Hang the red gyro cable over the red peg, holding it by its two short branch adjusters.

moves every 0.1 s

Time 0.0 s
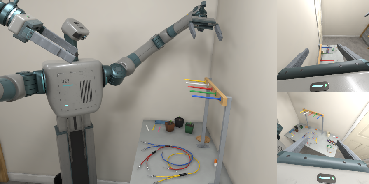C517 R449516414578558524524507403128e351546382 L587505522498551414401491496128e528515620

R498499501 L498499501
R499501502500499500500 L495501499
R501505503500498500490 L491505497501502500490
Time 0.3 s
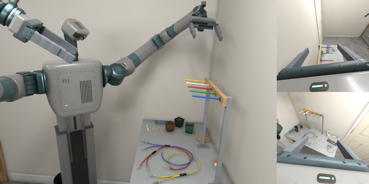C517 R449516415577558524525507403128e351546382 L587505521498551414401490496128e528515620

R504512507499496501500 L481512493502504499500
R508519511499494502486 L472520489503506499491
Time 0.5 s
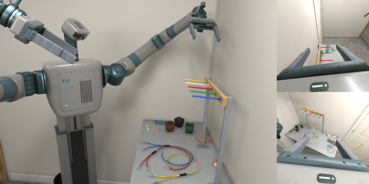C517 R450517415577559525526507404118e351547382 L585506520497552415400491498118e528516621

R512527515499492503500 L461529485504508499500
R515533518498490503490 L453536482505510498490
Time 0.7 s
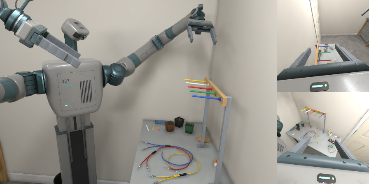C517 R451520417575560527529507405109e354549382 L581509519495553416400491501109e528518622

R516537520498489503500 L448540480505511498500
R517539521498488503491 L445542479506511498490e497508507
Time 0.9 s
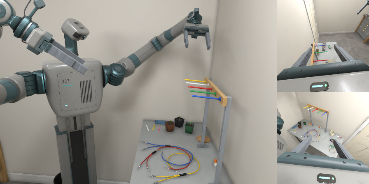C517 R455527421572562532536507407099e357552381 L571518514490556418401493507099e527520624

R517539521498488503500 L444543478506512498500e498506505
R517539521498488503490 L443543478506512498491
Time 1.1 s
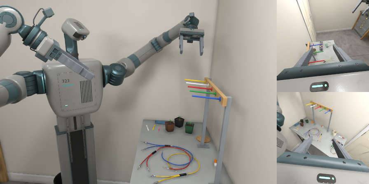C517 R457532423569563535541506409090e360556381 L565523511486558420401493512089e526521625

R517540521497488503500 L444543478506512497500
R517540521497488503490 L444543479506512497490
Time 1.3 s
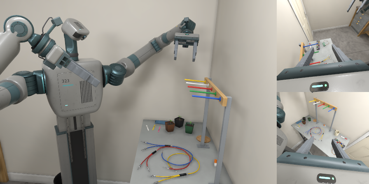C517 R461541427564565540548506413080e364560381 L554532506481562424402494520080e526522626

R518540521497488503500 L445543479505512497500
R518539521497489503492 L444543479505512497492
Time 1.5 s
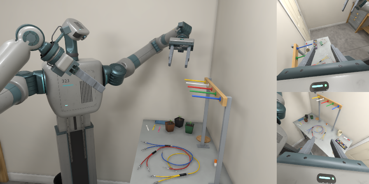C517 R464548431560567543554505416070e368563382 L545540503477565428404495526070e527522625

R518540522497489503500 L446544479505512498500
R517542522497488503495 L449546479505511497495
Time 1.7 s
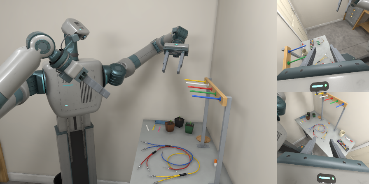C517 R467553434557569545558505419062e372567382 L538545500474567430405496531062e529523624

R518545523497488502500 L456549480503510498500e518502483
R520549523498487501497 L464554481502509498497
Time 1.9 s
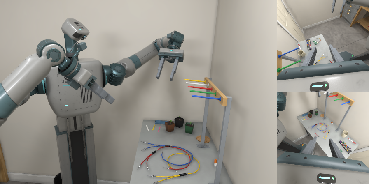C517 R471562438552571548565504424057e377571383 L528555495471570435408496538057e532523621

R521553525498487501500 L472559482501508499500
R523556526498487501497 L478563483500507499497
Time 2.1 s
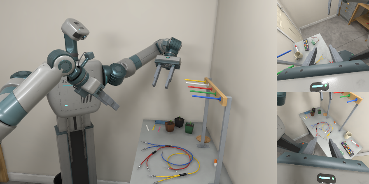C517 R473568441549571551569504428054e381576385 L525562492469571436409497541054e535524619

R523558526498487500500 L483565484499506499500
R523559526498487500497 L485565484499505499497
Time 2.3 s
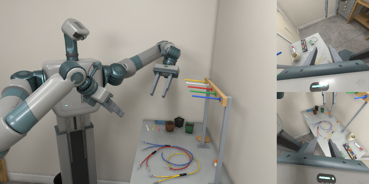C517 R477578445544572553574504433051e385582387 L521573489466571438411497545051e539527615

R523560526498487500500 L485566485499505499500
R522560526498487500500 L485566485500504499500
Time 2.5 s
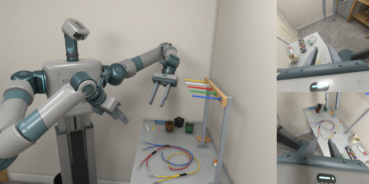C517 R482590451539573557581503441048e390589390 L519587486464570439413498548048e544530612

R523560526498487500500 L485566489500504499500
R523560527498487499500 L487565495500504499500
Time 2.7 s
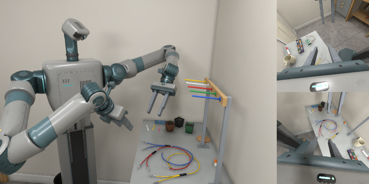C517 R486600455534573559585503447048e394594393 L517599483463570440414498551048e548534607

R523560528498487499500 L488564505500504498500
R522560528498488499500 L489563514501503498500
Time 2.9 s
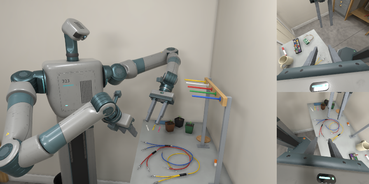C517 R490608458531574560588502452048e398599397 L515607483462570440415498552048e551538604

R522559528498488499500 L489563520502503498500
R522559528498488499500 L490563525502502498500
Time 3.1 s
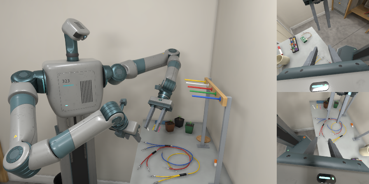C517 R494621464525574562592501460048e402604401 L513620486461571442416499554048e553540603

R522559527498487500500 L490562526502502497500
R522560527498487500500 L491562528502502497500
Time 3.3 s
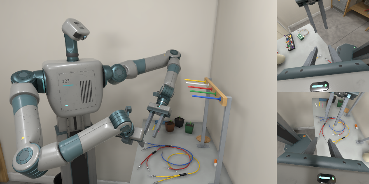C517 R498631469521575563595501468048e406608406 L512631490462572443417499555048e554541601

R522560527498488499500e529522533 L490562527503502497500
R521560527498488499500e528522535 L489563525504501497500
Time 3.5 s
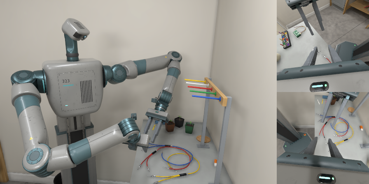C517 R502641473516575564597501475048e411611411 L511642494462573444417500556048e555545600

R517558525498489499500 L486560520504500497500
R513554521498491499500 L484555514505499497500
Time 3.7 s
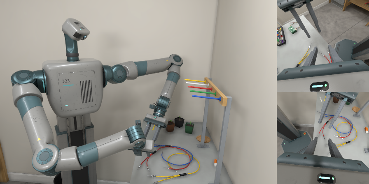C517 R506651478512576565598501482048e416615417 L509652498463575446417500556048e557551599

R509550518498493499500 L483550509505497496500
R506549517498494500500 L481547505506496495500
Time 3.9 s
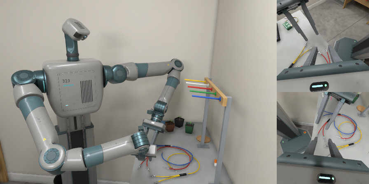C517 R508660481509576564599500486048e418618421 L506661500464577447417499556048e558558597

R505547516499494500500 L480545501506494495500
R503540513499495500500 L483537500505495496500
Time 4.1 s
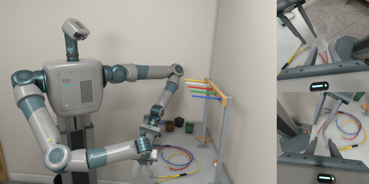C517 R509668484506576564600500490048e420620425 L503669500468580449415500553048e559567595

R502529509 L487527499504496497500
R501516506499498499500 L493515500
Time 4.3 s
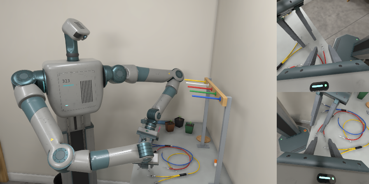C517 R509674485504576564600500493048e422621428 L501674500470581450414500551048e559573594

hold
L498502500501499499500
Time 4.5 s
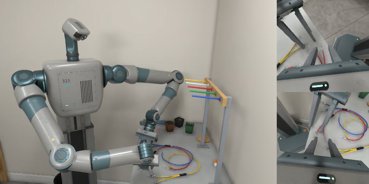C517 R509676486504577564600500494048e422622429 L500676500471582451413500550048e558576593

hold
hold
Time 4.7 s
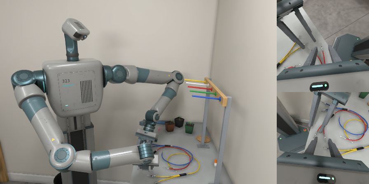C517 R509676486504577564600500494048e422622429 L500676500472582451413500550048e558576593

L498499501
hold
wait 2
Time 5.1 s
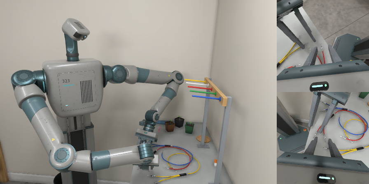C517 R509676486504577564600500494048e422622429 L500676500472583451413500550048e558576593

hold
R498498500 L498498501
R497498500
hold
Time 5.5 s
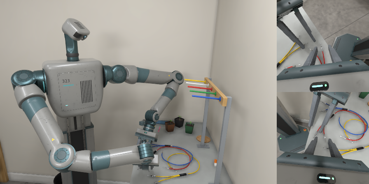C517 R509676486504577564600500494048e422622429 L500676500472583451413500550048e558576593

hold
hold
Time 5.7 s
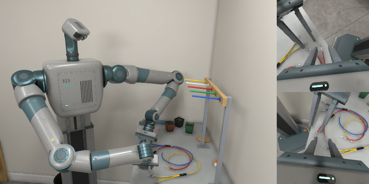C517 R509676486504577564600500494048e422622429 L500676500472583451413500550048e558576593

R499499501500500500472 L498499501500500500472
L498500500
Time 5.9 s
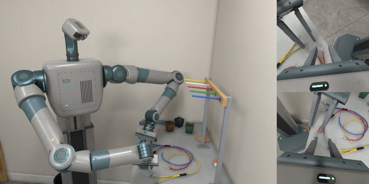C517 R509676486504577564600500494033e422622429 L500676500472583451413500550048e558576593

R500500503
R500501504 L498501498
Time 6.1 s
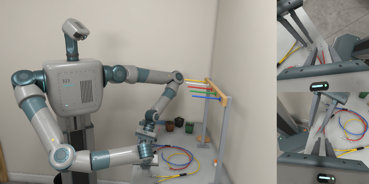C517 R509676486504577564600500494020e422622429 L499676500472583451413500550048e558576593

R501502506500501500500 L498502497500499500500
R501502506 L498503497
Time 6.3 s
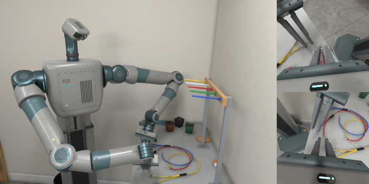C517 R509676487504577564600500494020e422622430 L499676499472583451413500550020e558577593

R501502507 L498503497500498500500
R501502507 L498503497
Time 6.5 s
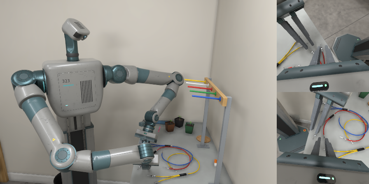C517 R510677488505577564600500493020e423622430 L499677499472583451413499549020e558578592

R501502507 L498502497
R501502507 L499502497499499499500
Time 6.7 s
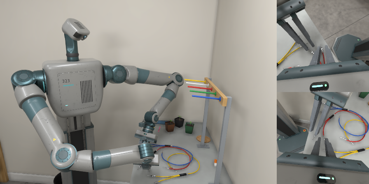C517 R510677489505577564600500493020e423623431 L499678498473583451412500548020e558579592

R501502507 L499502497499498499500
R501503507500501500500 L498503497
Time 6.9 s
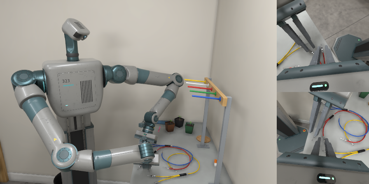C517 R511678490505577564600500493020e423623432 L499678498473582450412500547020e558580592

R501503507 L498502497
R501503507 L498502497500499500500
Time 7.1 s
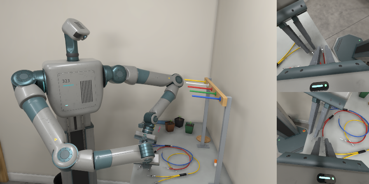C517 R511679491505577564600500492020e424623433 L499679497474582450411500546020e558581592

R501502506 L498502497500499500500
R501502506 L498503497500498500500
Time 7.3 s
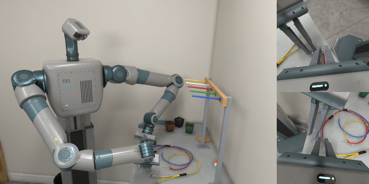C517 R511679493505577564600500492020e424623433 L499679496474582449411500546020e558582591

R501502507 L498503497
R501503507 L498503497
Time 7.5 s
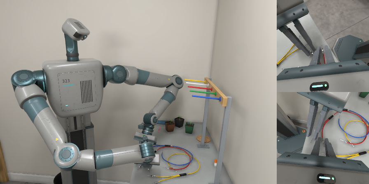C517 R512680493505577564600500492020e425624434 L499680496475582449411500545020e558583591

R501503507499501500500 L498503497500499500500
R501503505 L499503498
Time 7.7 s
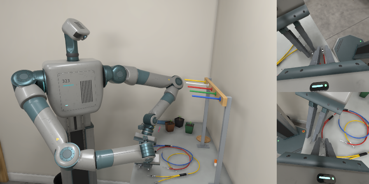C517 R512680494505577564600500492020e425624435 L499680495475582449411500545020e558584591

R500504504 L499504499500499500500
R500505502500500500500 L499505500
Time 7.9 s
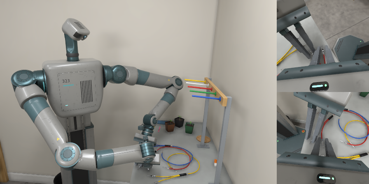C517 R512681495505577563600500491020e425624435 L499681495475582449410500544020e558585590

R499506501 L498506500
R499507500 L499507500
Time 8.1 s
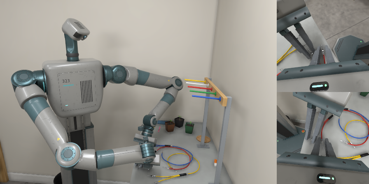C517 R512682496505577563600500491020e425624436 L499682495475582449410500544020e557586590

R498507500 L499507500
R498507500 L499507501e501502496
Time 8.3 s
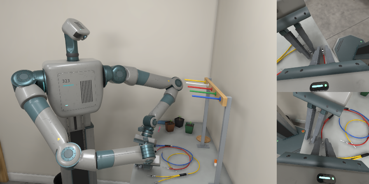C517 R512683496505577564600500491019e425625436 L499683495475582449410500544020e557586590

R499499500 L499499500e500500499
hold
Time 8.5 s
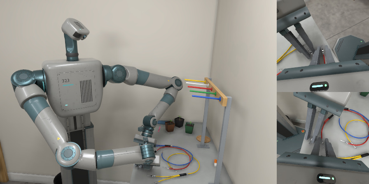C517 R512683496505577564600500491019e425624436 L499683495475582448410500544020e557586590

hold
hold
